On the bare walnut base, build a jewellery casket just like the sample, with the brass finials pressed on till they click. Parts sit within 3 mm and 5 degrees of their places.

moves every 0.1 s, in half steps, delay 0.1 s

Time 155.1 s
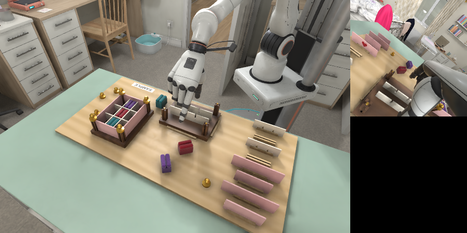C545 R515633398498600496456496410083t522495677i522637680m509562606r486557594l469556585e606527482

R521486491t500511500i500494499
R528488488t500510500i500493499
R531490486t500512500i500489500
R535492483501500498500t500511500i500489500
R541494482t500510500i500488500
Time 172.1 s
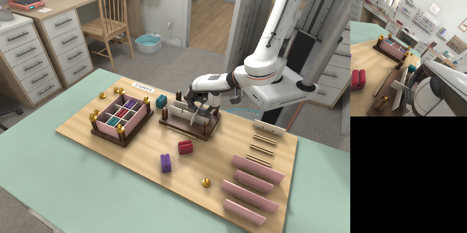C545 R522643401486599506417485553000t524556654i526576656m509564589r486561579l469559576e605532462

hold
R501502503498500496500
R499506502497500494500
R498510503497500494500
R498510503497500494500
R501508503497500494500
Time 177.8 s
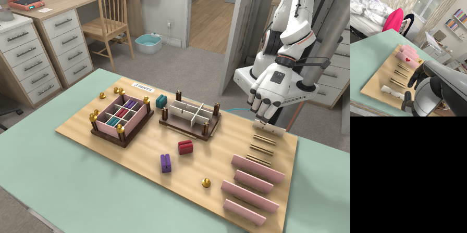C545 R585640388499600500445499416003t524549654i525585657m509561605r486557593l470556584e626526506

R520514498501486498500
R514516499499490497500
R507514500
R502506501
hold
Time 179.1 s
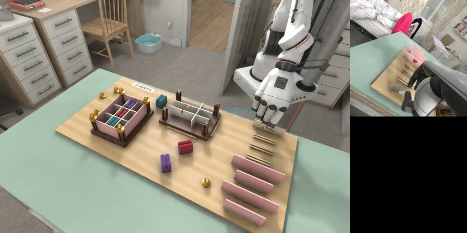C545 R589644387500600500452500412003t524549654i525585657m509561605r486557593l470556584e625526503

R499522502
R499522502500500500500
R499518502
R501512503
R501504503
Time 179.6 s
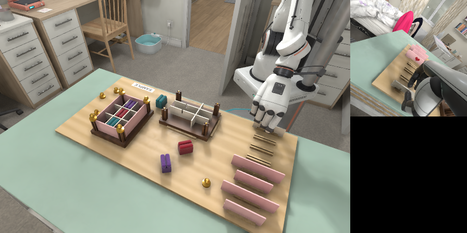C545 R589650387500600500452500412003t524549654i525585657m509561605r486557593l470556584e624526500

hold
hold
Rt500505501i500495500
hold
Rt500504500i500494499
Rt500504500i501494500
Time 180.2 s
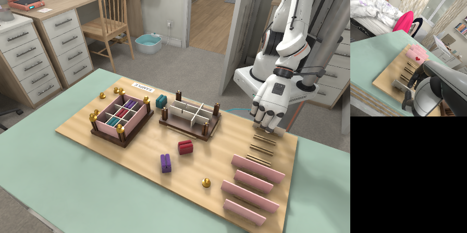C545 R589650387500600500452500412000t524553655i526581657m509561605r486557593l470556584e624526500

Ri501494500
Rt500503500i501495500
Rt500500499i500498499
R499500502t501503497i501496497m500500498r500501498l500500498
Rt501506496i501494495m500500495r500500496l501500496
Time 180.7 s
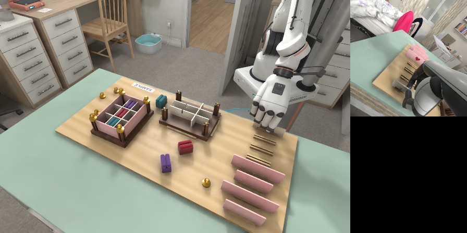C545 R589650387500600500452500412000t524555655i526577657m509561605r486557593l470556584e624526500

Rt501507496i501493496r500500496
Rt501507497m500500495r500500496l501501496
Rm500500496r499500496l501501496
Rm500500496r499500496
Rm500500496r500501496l500501497
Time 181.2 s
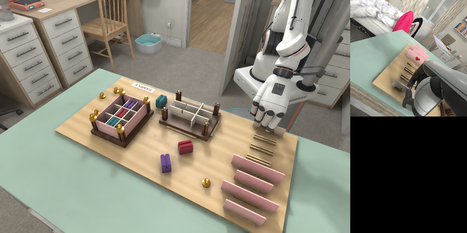C545 R589650387500600500452500412000t525556654i526576656m509562598r486557587l470557578e624526499

Rm500500496r500501496l500501497
R499490502m500500496r500501496l500501497
R499472502m500500496r499501497l500501497
R491456504499506502500
R475450507501514503500m500501497r500502498l500501498
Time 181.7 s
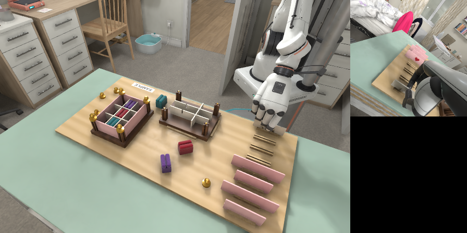C545 R588646387499600500452499412000t524556654i526576656m509562591r486558581l469558573e625526503

R460452509502522504500
R450458510504528505500m500502499r500502499
R446466513503532506500r499502499
R443472511505534507500
R443478511505532507500
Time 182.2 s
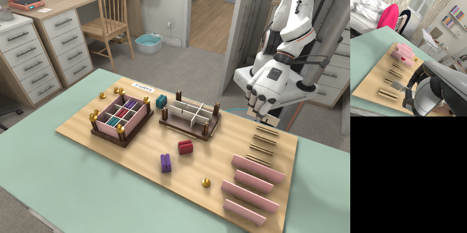C545 R577635390496600502432499427000t524556654i526576656m509564589r486560580l469559572e626526505

R441480510505532507500
R443482511505534507500
R443486511507534508500
R440488512508534507500
R440488512506534506500
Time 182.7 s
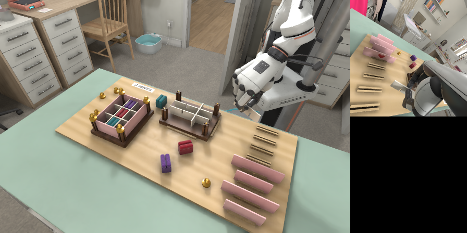C545 R561631393493599508413498451000t524556654i526576656m509564589r485561579l469559572e624525497

R441490510506534506500
R443492511508532507500
R440492512509532505500
R442492513509534505500
R443494511509534505500
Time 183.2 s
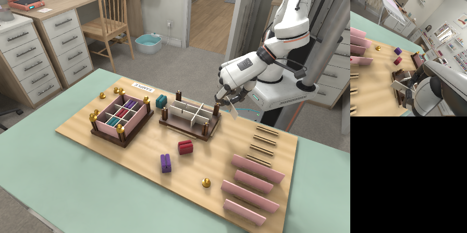C545 R545628397494599516402497479000t524556654i526576656m509564589r485561579l469559572e619525485

R441496510509534505500
R438498511507534504500
R440498512508532502500
R440498512508532502500
R440500512508532502500
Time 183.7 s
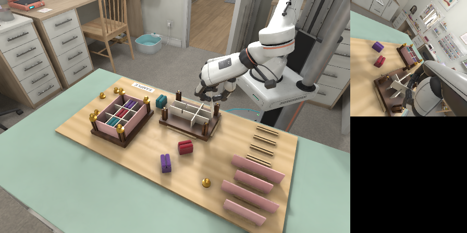C545 R530627400498597524401496511000t524556654i526576656m509564589r485561579l469559572e610529470

R442502513508532502500
R444504514508532502500
R447506511507530500500
R453506510507526500500
R460508509504520500500
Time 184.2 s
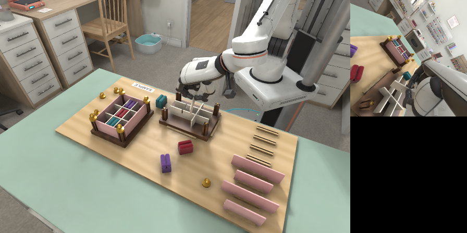C545 R515628403507595529408494539000t524556654i526576656m509564589r485561579l469559572e598536456

R470510508504516500500
R477514508504512500500
R488518505502508501500
R495514504
R498506503
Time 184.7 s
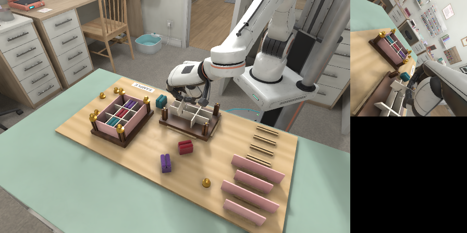C545 R509632404511594531414493550000t524556654i526576656m509564589r485561579l469559572e592540451

R501500503
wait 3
Rl501499502
hold
hold
Rl501500502
hold
Rl501500502
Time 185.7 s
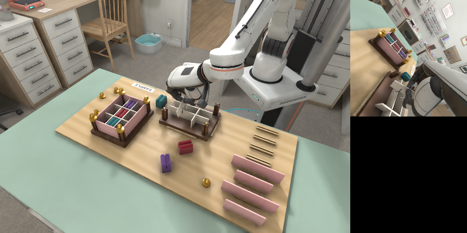C545 R508632404510594531414493550000t524556654i526576656m509564589r485561580l469558575e592540451

Rl501500502
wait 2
R504502500498502499500
R509504501498504499500
R512504500
R514502499
R515500497
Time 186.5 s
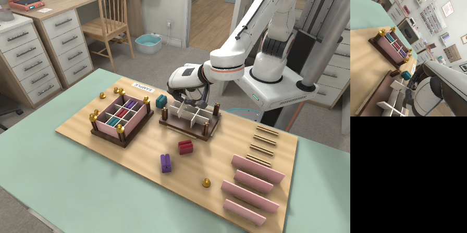C545 R510633404511595530415494552000t524556654i526576656m509564589r485561580l469558575e592540451

R518500497
R519500495
R519500495
R517500498
R515502497498500499500
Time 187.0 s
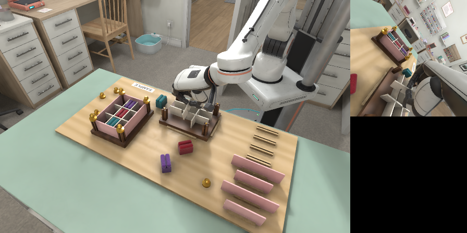C545 R515634402511595530415493552000t524556654i526576656m509564589r485561580l469558575e594540450

R513502498
R509502501497500501500
R507502504488500509500
R506504510478500518500
R504502514483500518500
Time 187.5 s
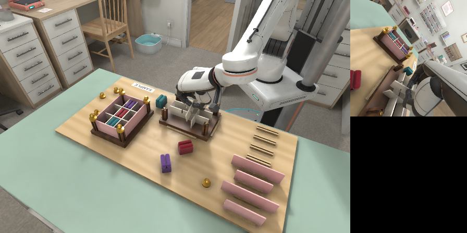C545 R517635401507597524415493552000t524556654i526576656m509564589r485561580l469558575e598536455

R496500514490500513500
R489500512493500508500
R485500514494500506500
R485498514493500505500
R486498513493500505500
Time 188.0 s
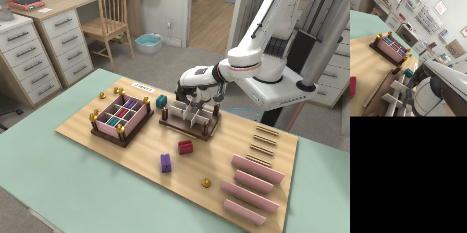C545 R514636404497599516416489553000t524556654i526576656m509564589r485561580l469558575e600534460

R488498514493500505500
R490500513491500504500
R490500513484500500500
R493500512480500495500
R498496508485500494500
